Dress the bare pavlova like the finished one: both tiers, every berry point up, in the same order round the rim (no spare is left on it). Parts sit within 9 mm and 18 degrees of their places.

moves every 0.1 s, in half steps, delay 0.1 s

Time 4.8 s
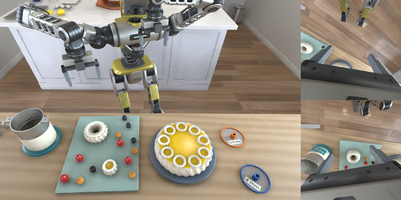C544 R433618401500600500592500538110e375566443 L507599444500600500592500538110e572555474

hold
L509496492496502498500
L525488477490506498500
L543478461482512498500
L561472445472518496500
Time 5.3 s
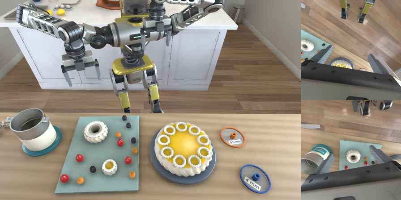C544 R433618401500600500592500538110e375566443 L512596439501600492594502533110e575556475

L567468437468520494500e535510527
L570466434469520493500e534510529
L568464436469520493500
L568464436468520494500
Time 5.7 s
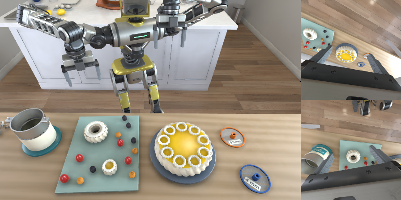C544 R433618401500600500592500538110e375566443 L525589427502596471598504520110e581558480

L568464436468520494500
L568464436468520494500
L563466441471518494500
L553470452475516496500e522516518
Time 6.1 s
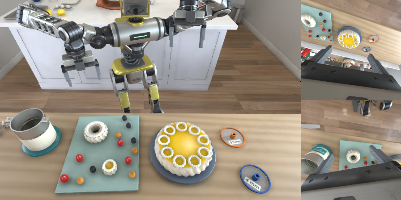C544 R433618401500600500592500538110e375566443 L542581411499585447600502502110e590565485

L539478462480512496500
L522486477487506498500
L512492489493502498500
hold
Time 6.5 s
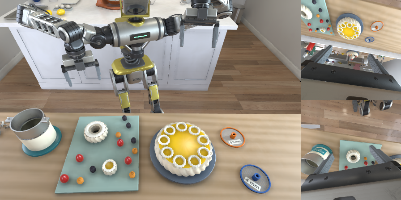C544 R433618401500600500592500538110e375566443 L548577405497579438600500496110e592566487

hold
hold
B500500501
B500500510
B501500524
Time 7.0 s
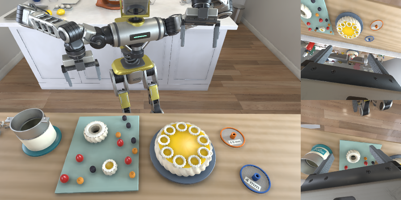C544 R434618400500600500592500539110e375566442 L549577406498579438600500497110e592566488

B502500540
R503500500 B502500553
R503500500 L503500500 B502500562
L501500501 B503500566
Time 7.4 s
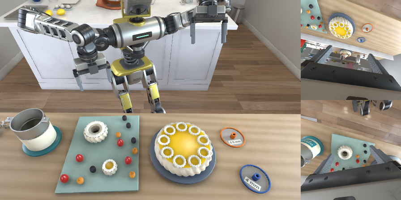C544 R449618395500600500586500551110e383566431 L562577415506579439600500510110e594566500

R501500499 B503500567
B503500564
B502500557
B502500546
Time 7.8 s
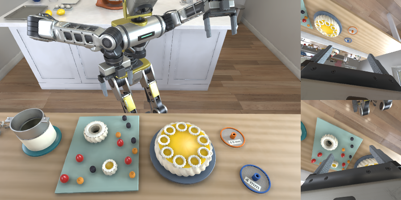C544 R473618390500600500574500567110e402565412 L580577433518579441596500529110e594567523

B501500532
R497500500 B501500516
L497500497
R497500500
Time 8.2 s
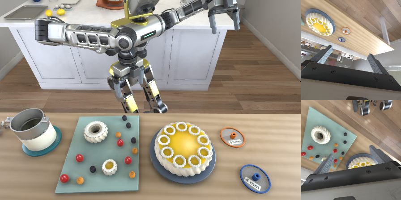C544 R483618390500600500568500573110e412565404 L586577441523579443593500537110e592567534

hold
hold
R500500500500504500460
R500502492501520501460
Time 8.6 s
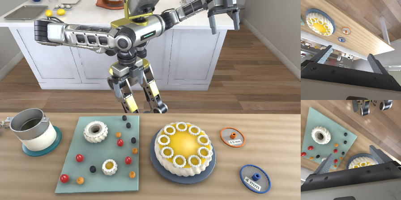C544 R482618390500600500569500572103e412566405 L585577441523579443593500537110e592566534

R502506485503540503460
R503510476506562503466
R504512469508582503500
R505514466508590503500
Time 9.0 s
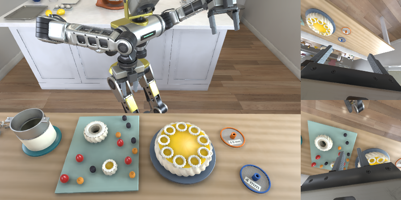C544 R483620385499600504591500542038e414563405 L585577441523579443593500537110e592566534

R505514466510590502500
R506516468510590499500
R507518466509590498500
R509518465509590498500e510490502
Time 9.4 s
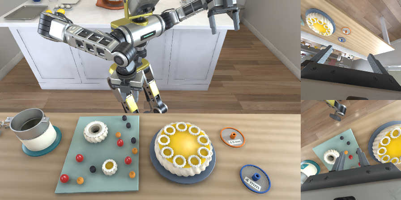C544 R484624377505599512594500466038e418560404 L585577441523579443593500537110e592566534

R508520464507590496500e508490503
R509522462506590495500
R509522462506590492500
R509524462503590492500
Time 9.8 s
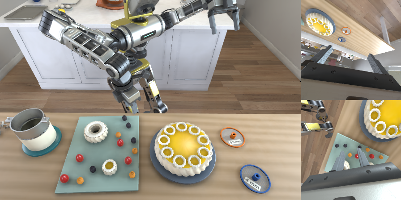C544 R486628369517598510550501413038e420559404 L585577441523579443593500537110e592566534

R508524461502590490500
R508524461501592489500e512480511
R508526458499592490500e525470513
R505528458498590491500e531476507
